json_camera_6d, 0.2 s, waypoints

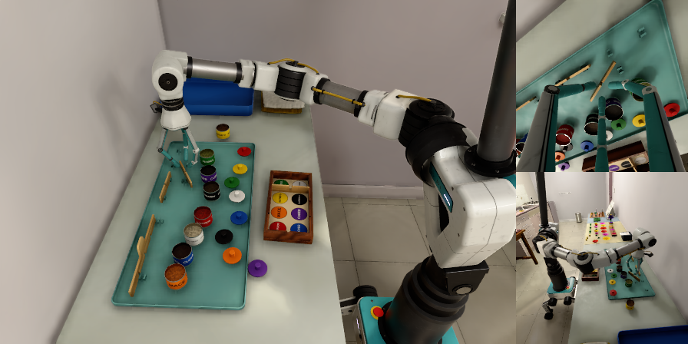R -232 -30 1059, 0 75 67, 89 -31 34, 28, tips 0 -20 199, 18 11 199, -18 10 200. Base. Camera 753, 0 -74 -67
{"arm": {"position": [-0.232, -0.030, 1.059], "rotation": [-0.461, -0.592, 0.661, 0.887, -0.307, 0.344], "gripper": 0.028, "thumb": [0.000, -0.020, 0.199], "index": [0.018, 0.011, 0.199], "middle": [-0.018, 0.010, 0.200]}, "base": [0.000, 0.000, 0.000]}

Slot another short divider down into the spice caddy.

{"arm": {"position": [-0.233, -0.017, 1.073], "rotation": [-0.457, -0.596, 0.660, 0.889, -0.306, 0.340], "gripper": 0.028, "thumb": [0.000, -0.020, 0.199], "index": [0.018, 0.010, 0.200], "middle": [-0.017, 0.010, 0.199]}, "base": [0.000, 0.000, 0.000]}
